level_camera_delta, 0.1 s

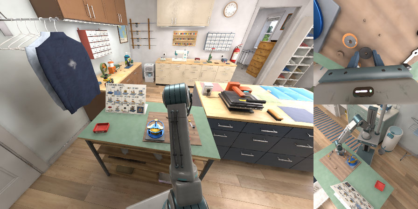R 184 671 584, -1 100 -1, 76 1 65, 41. Base. Camera 1542, 0 57 82, 100 0 0

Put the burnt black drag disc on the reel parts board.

R500501500500500500511 B500500500
